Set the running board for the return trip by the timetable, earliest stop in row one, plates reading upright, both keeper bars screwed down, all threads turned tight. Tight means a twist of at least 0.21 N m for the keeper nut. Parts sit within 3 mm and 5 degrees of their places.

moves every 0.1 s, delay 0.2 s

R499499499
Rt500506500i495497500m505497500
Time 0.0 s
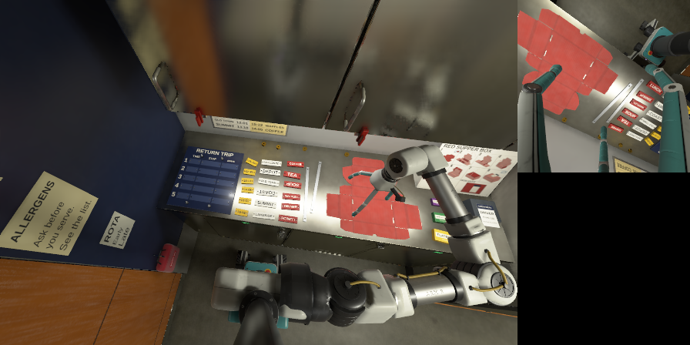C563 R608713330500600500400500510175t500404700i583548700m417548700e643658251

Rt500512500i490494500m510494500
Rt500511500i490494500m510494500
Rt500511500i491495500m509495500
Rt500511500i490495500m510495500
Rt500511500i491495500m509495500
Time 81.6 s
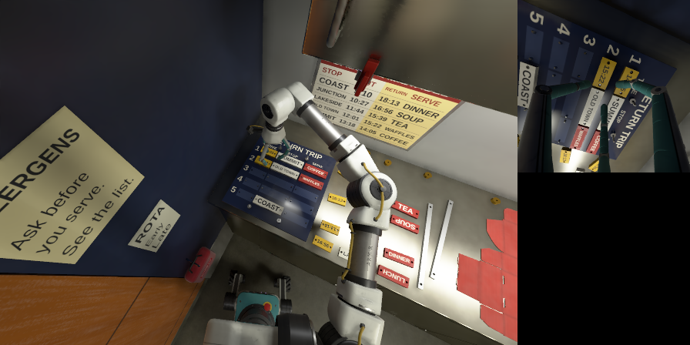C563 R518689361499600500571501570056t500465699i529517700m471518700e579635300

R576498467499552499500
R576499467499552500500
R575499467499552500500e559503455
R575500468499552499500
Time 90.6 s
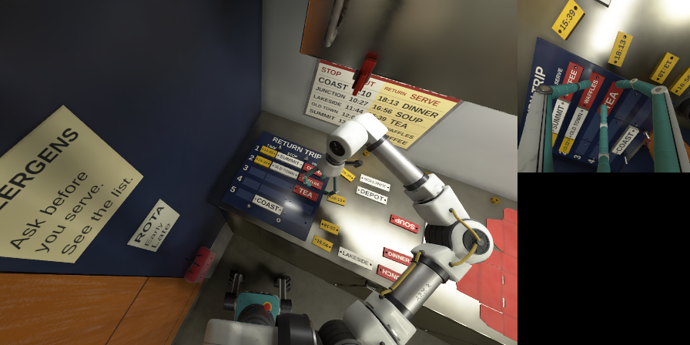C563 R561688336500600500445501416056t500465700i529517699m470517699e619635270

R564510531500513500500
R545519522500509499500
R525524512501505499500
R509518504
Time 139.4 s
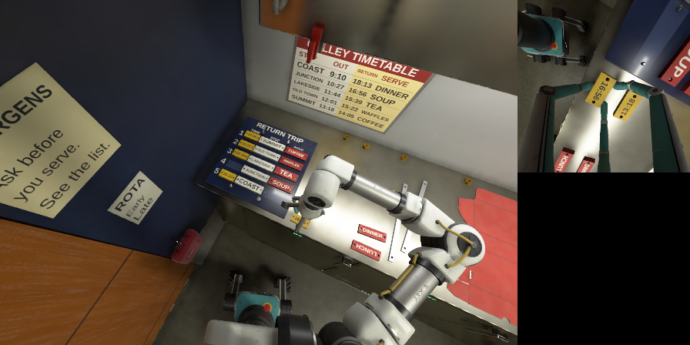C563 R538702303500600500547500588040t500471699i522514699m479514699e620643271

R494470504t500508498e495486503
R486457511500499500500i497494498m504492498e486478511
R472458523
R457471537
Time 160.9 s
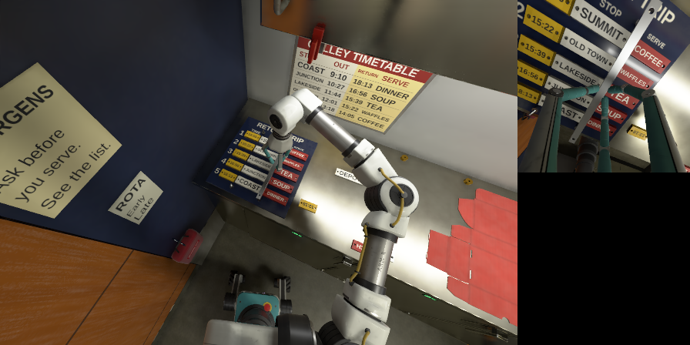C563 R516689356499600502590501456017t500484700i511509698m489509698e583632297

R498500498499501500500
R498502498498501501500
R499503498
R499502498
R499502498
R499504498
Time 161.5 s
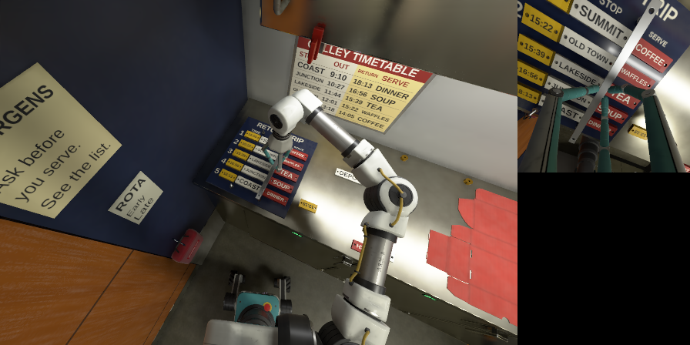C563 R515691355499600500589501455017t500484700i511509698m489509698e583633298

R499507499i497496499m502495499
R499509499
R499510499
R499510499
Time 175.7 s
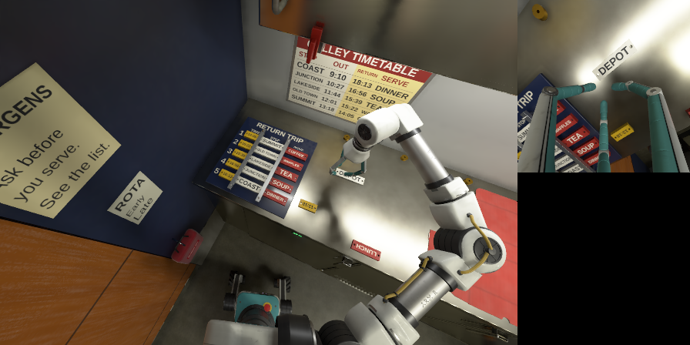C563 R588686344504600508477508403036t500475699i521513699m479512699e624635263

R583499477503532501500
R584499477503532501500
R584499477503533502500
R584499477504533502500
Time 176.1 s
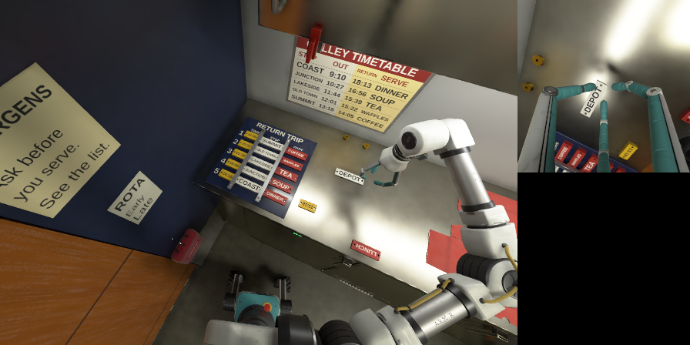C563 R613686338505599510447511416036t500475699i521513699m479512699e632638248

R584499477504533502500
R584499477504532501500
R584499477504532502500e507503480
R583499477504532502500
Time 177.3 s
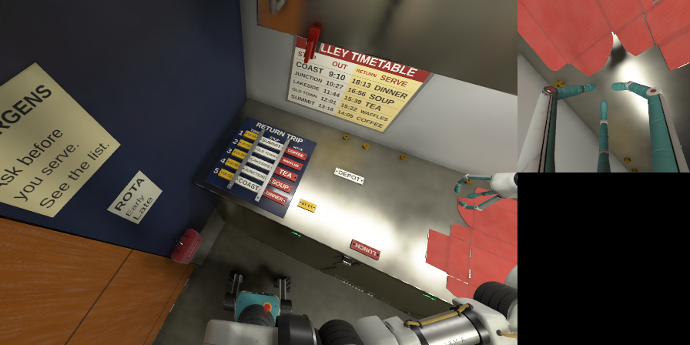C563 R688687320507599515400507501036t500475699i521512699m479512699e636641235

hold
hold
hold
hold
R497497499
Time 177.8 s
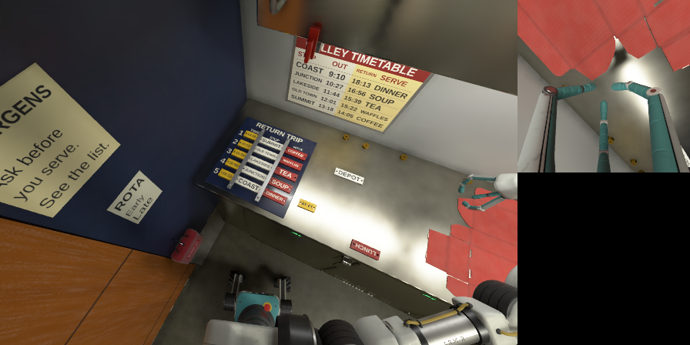C563 R689687320508598515400508502036t500475699i521512699m479512699e636641235

hold
hold
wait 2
B500496501
B501486505
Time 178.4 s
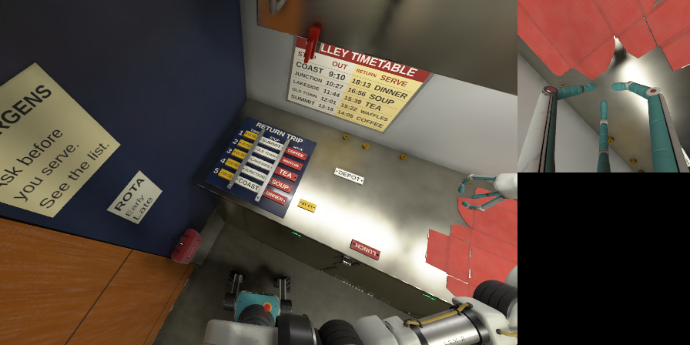C563 R689686320508598515400508502036t500475699i521512699m479512699e636641235

B502473510
B502461514
B503453516
B503451517
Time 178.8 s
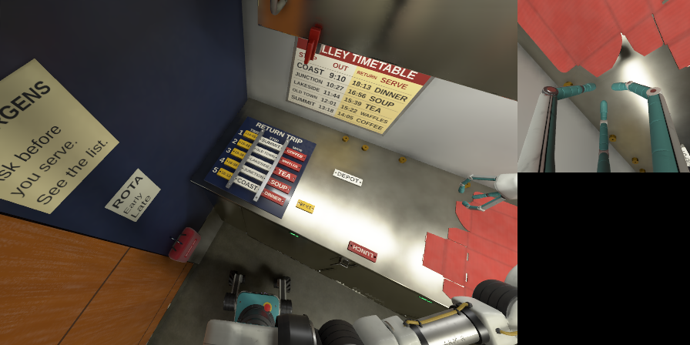C563 R692686319509598515400508502036t500475699i521512699m479512699e638641235

B503455517
B503463515
B502473511
B501487505
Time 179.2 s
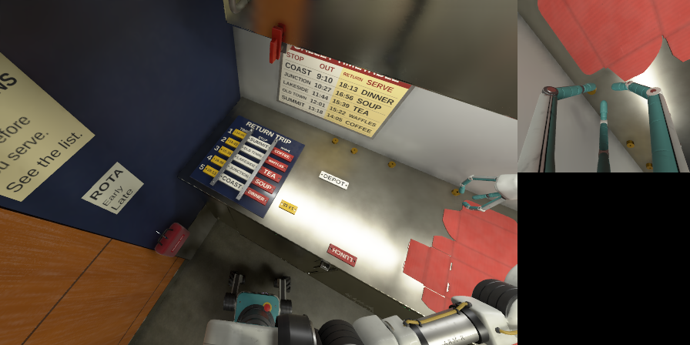C563 R688688320508599515400507502036t500475699i521512699m479512699e633641235

hold
hold
hold
hold
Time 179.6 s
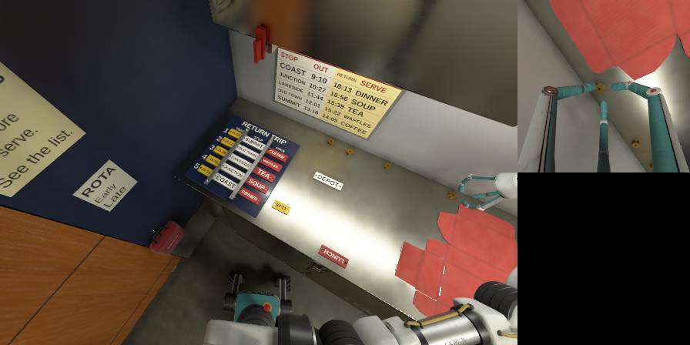C563 R687686320509598515400508502036t500475699i521512699m479512699e636641235

hold
hold
hold
hold
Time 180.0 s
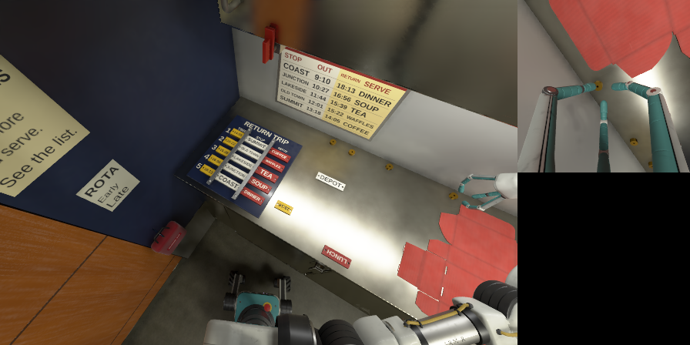C563 R689686320508598515400508502036t500475699i521512699m479512699e636641235

hold
R498498499
R501496504
R503496510
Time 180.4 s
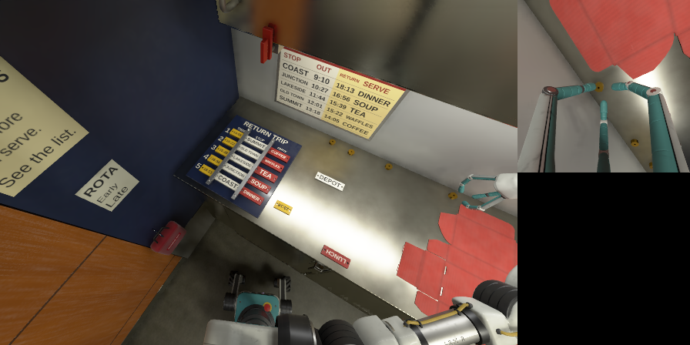C563 R689686320508598515400508502036t500475699i521512699m479512699e636641235

R505504517
R505516519500499499500
R504522514
R501522507
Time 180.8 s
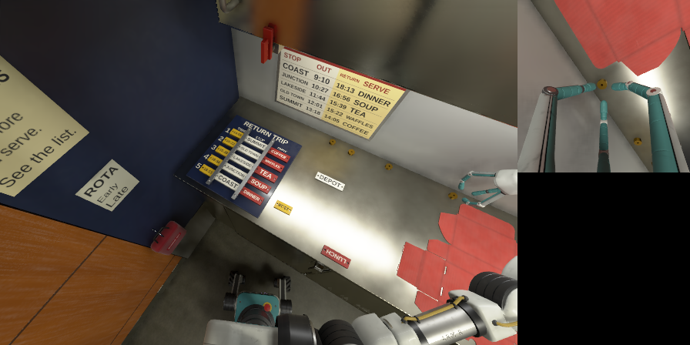C563 R691689325508599515400508502036t500475699i521512699m479512699e634639242

R500514501
hold
hold
hold
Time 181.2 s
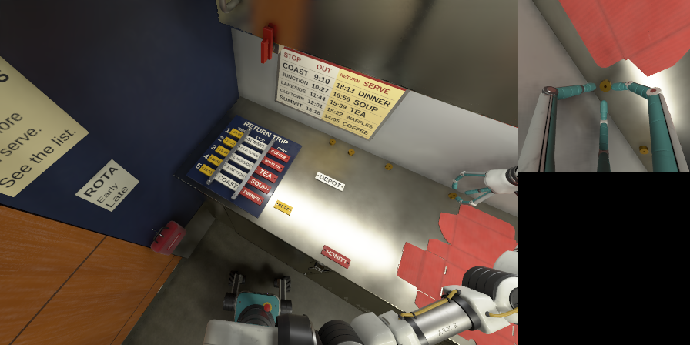C563 R692694327509598515400509501036t500475699i521512699m479512699e634642243

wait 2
R498506499
R498513498500501500500
R498517498
R498515498
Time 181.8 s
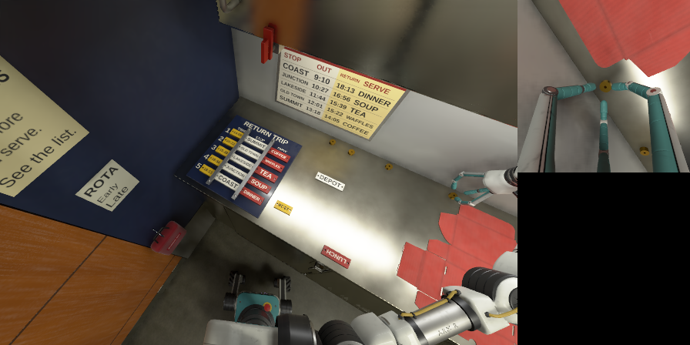C563 R692697327509598515400509502036t500475699i521512699m479512699e635643243

R498511499
R498507499
R498504499
hold
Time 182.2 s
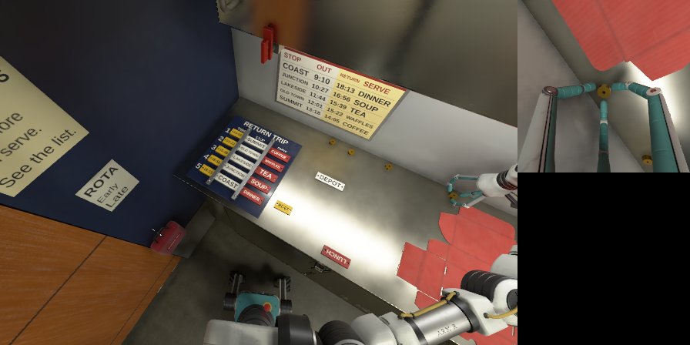C563 R692701326509598515400509502036t500475699i521512699m479512699e635645242

hold
Ri501500501
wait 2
Rt500504500i497498500m504498500
hold
Rt500504500i497498500m504498500
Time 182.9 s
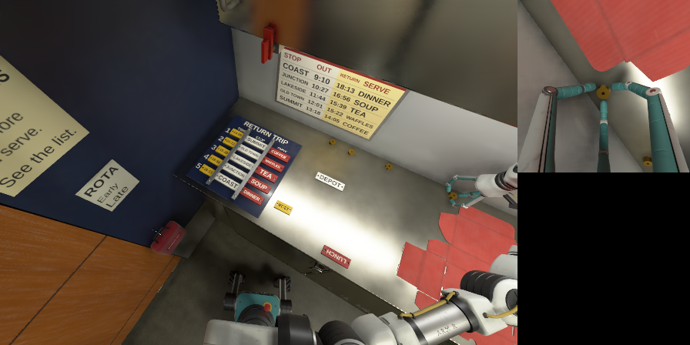C563 R692702327509598515400509502036t500476699i521512699m479512699e635645242

Rt500504500i497498500m504498500
Rt500499500i501500500m499500500
Rt500504499i496497499m505497499
Rt500506498i494496498m507496497
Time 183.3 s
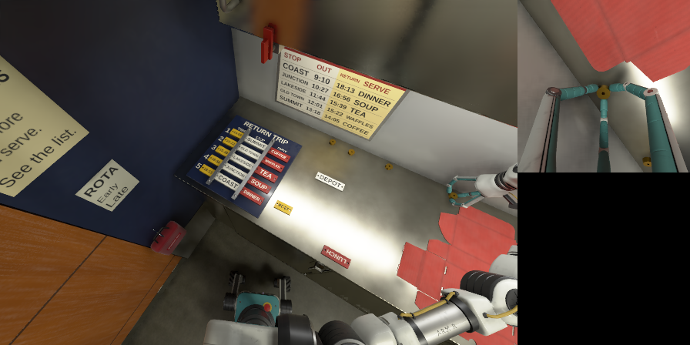C563 R692702327509598515400509502026t500481699i517509699m483510699e635645242

Rm507496498
Ri494497498
hold
Rm506496498
hold
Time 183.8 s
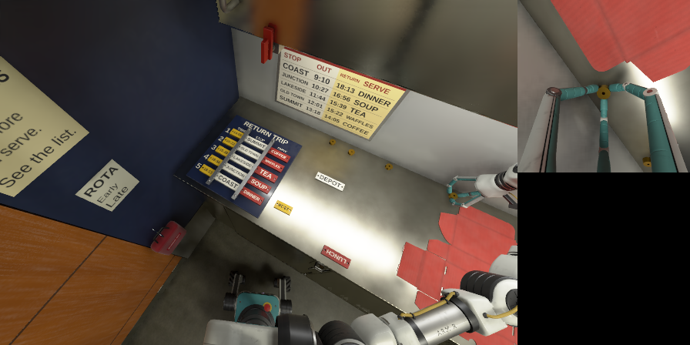C563 R692702326509598515400509502023t500482699i516509699m485509699e635645242

hold
R498487499
R497475499500499500500
R489458499499494499500
R477449498498486497500
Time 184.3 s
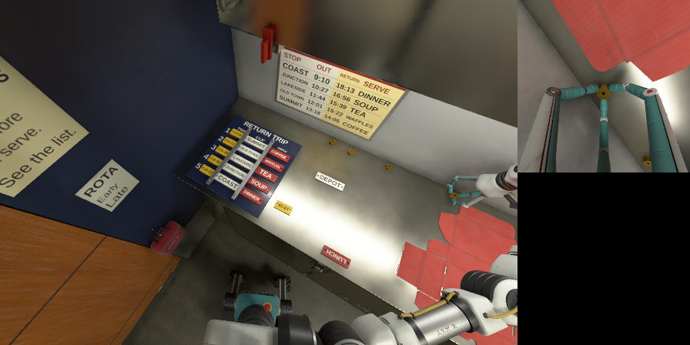C563 R692699327509598515400508502023t500482699i516509699m485509699e635644242

R455458499496471495500
R435474498494456493500
R422489498493446492500t500503500i495497499m505497499
R416496498493443492500t500504499i494496498m506496498
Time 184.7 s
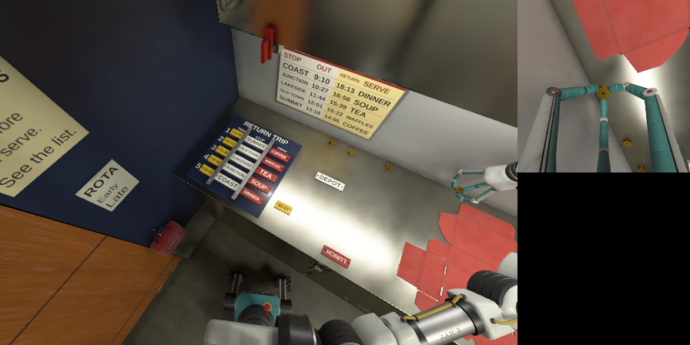C563 R680686327510599514404513474023t500482699i516509699m485509699e635641239

R414498498493441493500t500505499e505503488
R413499499492441494500i493496498m507495498
R414499499492441494500
R414499499492441494500
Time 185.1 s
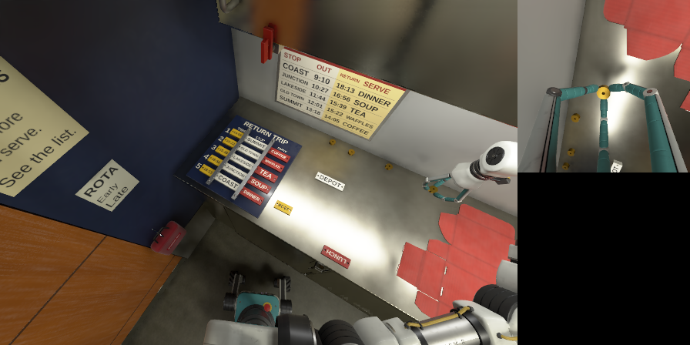C563 R652685326511599513444517419023t500482699i516509699m485509699e637642232

R414500499492440494500
R414499499492441494500
R414499499492441494500e493492523
R414499499492441495500e490491528
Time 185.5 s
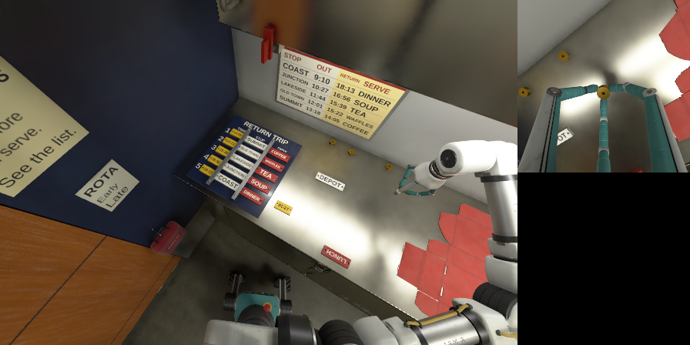C563 R624685326511599511510510401023t500482699i515509699m485509699e636641236

R415499498492441495500e488489531
R415498498492441495500e485489535
R415499499492441495500e481488540
R415498499491441495500e477488544
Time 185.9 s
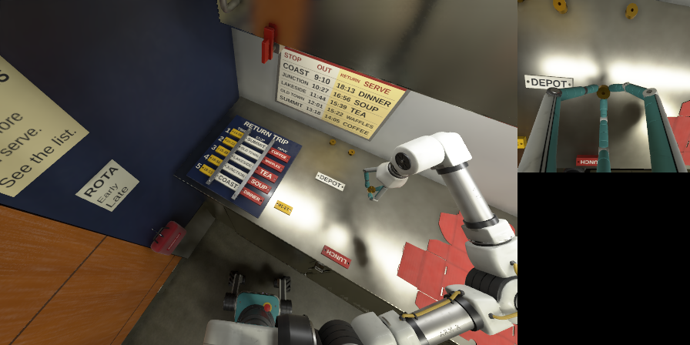C563 R592685326511599509578497437023t500482699i515509699m485509699e632637247

R415499499491441496500e472490548
R415499499491441496500e468490549
R415499499492441496500e463491550
R415499499492441497500e458491550
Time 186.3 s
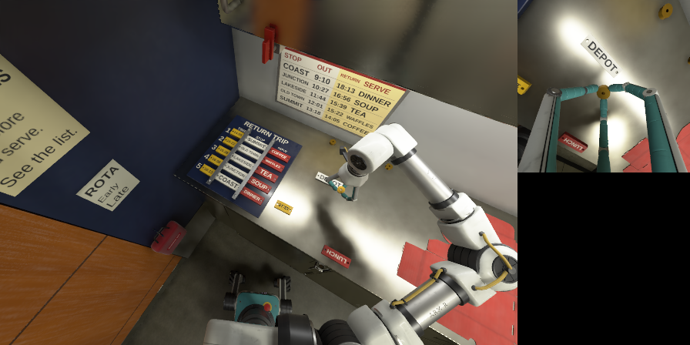C563 R567686326512599507599489493023t500482699i515509699m485509699e623633264

R414499498492441497500e453482546
R415499498491441497500e449480543
R415498498491441497500e443484543
R415498499491441497500e440492542
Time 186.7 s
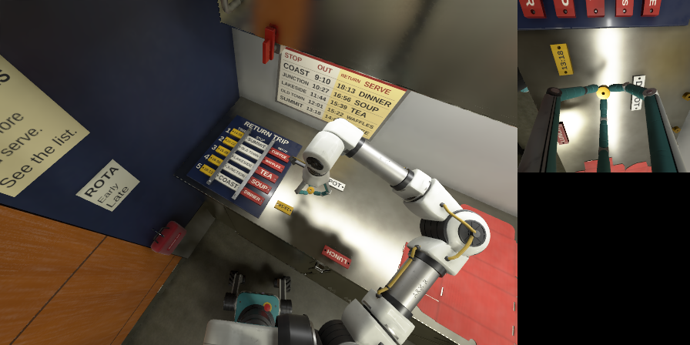C563 R539685325512599505580487559023t500482699i515509699m485509699e607626280

R415499499492441498500e437499540
R415499499492441498500e433492533
R415499498492441498500e431490527
R416499498492441498500e428494524
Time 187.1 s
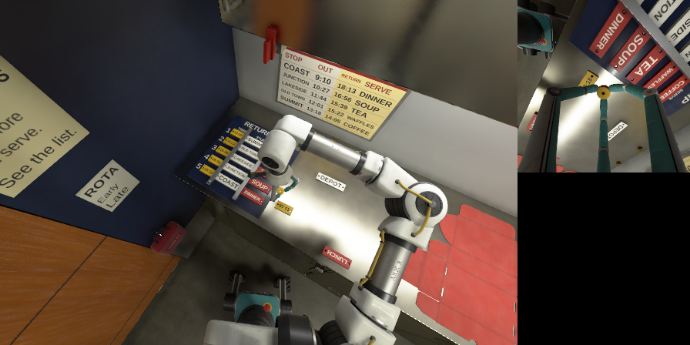C563 R511685325512599503523494597023t500482699i515509699m485509699e585623294

R421500498492445499500t500506498i494495498m508497497e430502521
R429502499492450499500e437507516
R446506499494462500500t500505499i495496498m506497498
R464510498497474500500t500503499i495497498m503497499
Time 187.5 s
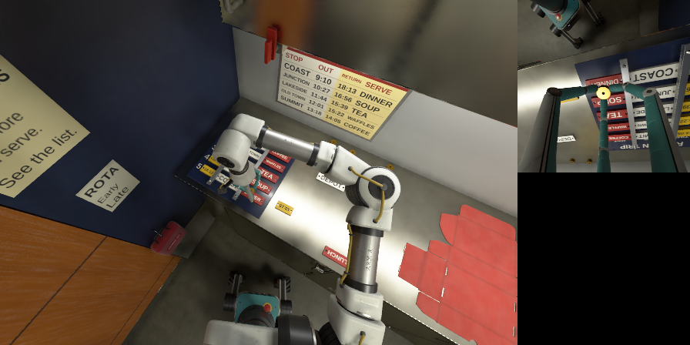C563 R482686324513599501454505588023t500482699i516508699m486510699e561622301

R482510499499486500500m503496499
hold
R497501499
hold
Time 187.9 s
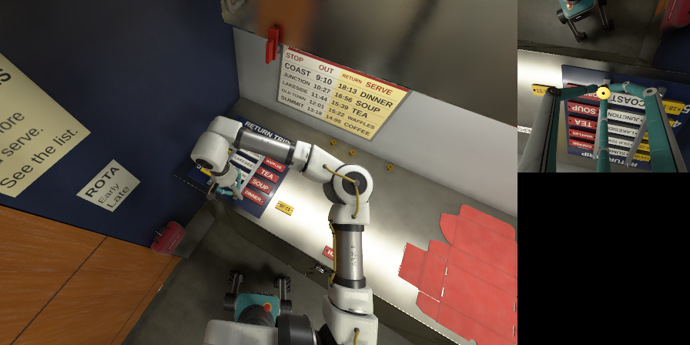C563 R476689324513599502439507579023t500482699i516508699m485509699e553624303

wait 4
R500499499
hold
hold
hold
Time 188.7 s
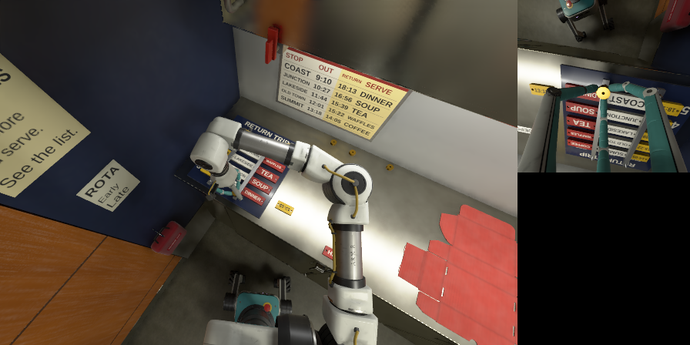C563 R476689324513599502439506579023t500482699i516508699m485509699e553624303

R498501498
R498502497
R498503497
R498502498500499500500
R498503498
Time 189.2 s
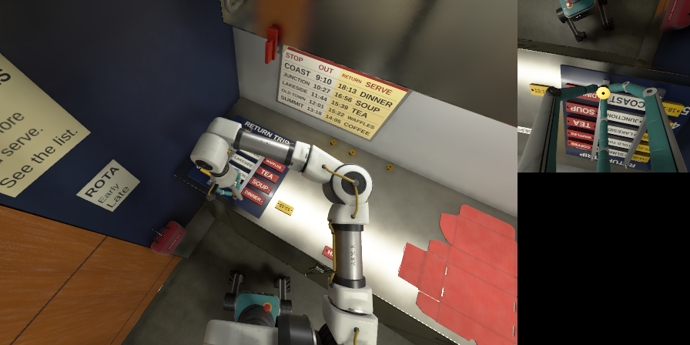C563 R476689324513599502439506579023t500482699i516508699m485509699e553625303

R499505499
R499507499
R499507499
hold
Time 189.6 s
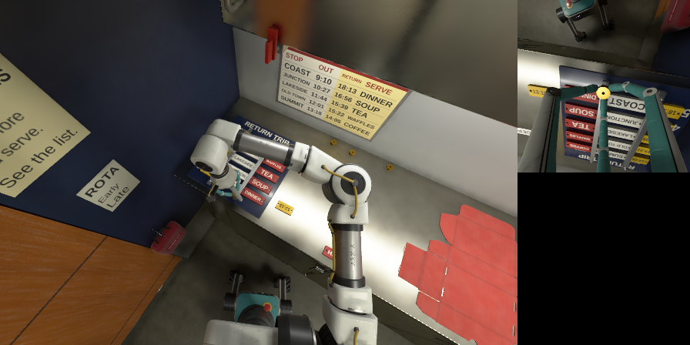C563 R475691324513599502438506578023t500482699i516508699m485509699e553626303

Ri495498499
hold
hold
Rt500502499i498499499m503498499
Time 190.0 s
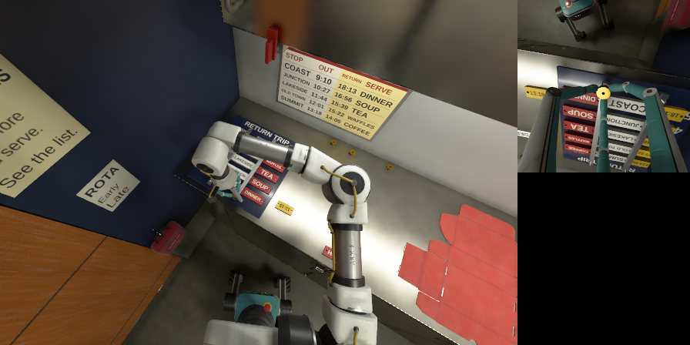C563 R475693324513599502438506578024t500481699i516509699m484509699e553626303

R499499499500500501500t500499500i500499500m501500500
R500499499499495503500i501500500m499500500
R501499499498489505500t500498500i502501500m499501500
R501499499497484506500t500498500i502501500m498501500
R501499499498483506500
R501499499498482507500m498501500
